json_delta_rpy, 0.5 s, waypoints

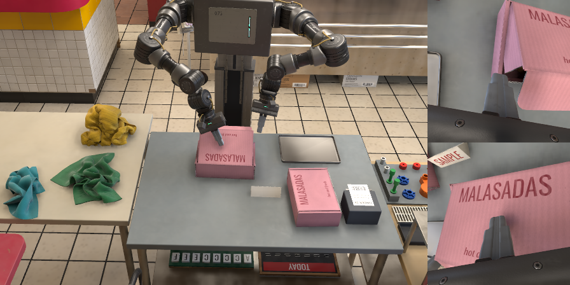R 594 5 920, 13 43 -89, 14 -90 -41, 0. L 498 160 930, 39 -15 -91, -4 -99 15, 0. Camera 2071 165 2092, -78 -10 -62, -13 99 0

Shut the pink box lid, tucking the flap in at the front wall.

{"right": {"position": {"x": 0.0, "y": 0.1, "z": -1.3}, "rotation": {"roll": -0.4, "pitch": 0.2, "yaw": 0.1}}, "left": {"position": {"x": -34.8, "y": -26.5, "z": 31.8}, "rotation": {"roll": -13.2, "pitch": -14.0, "yaw": -7.1}}}
